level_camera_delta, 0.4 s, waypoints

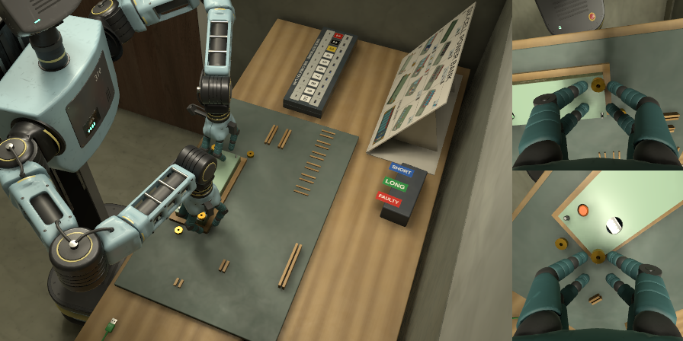R -127 1135 703, 0 100 0, 87 0 49, 25, tips 19 -21 131, 19 21 131, -19 20 131, -19 -20 131. L -95 1136 924, 0 100 1, 50 0 87, 25, tips 19 20 131, 19 -21 131, -19 -20 131, -19 20 131. Base. Camera 1199, 0 80 60, 100 0 0

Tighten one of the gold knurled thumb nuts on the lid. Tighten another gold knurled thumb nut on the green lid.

R501499500500501500489t500506500i500495500m500495500r500505500 L500500501499502500489t500494500i500505500m500505500r500495500
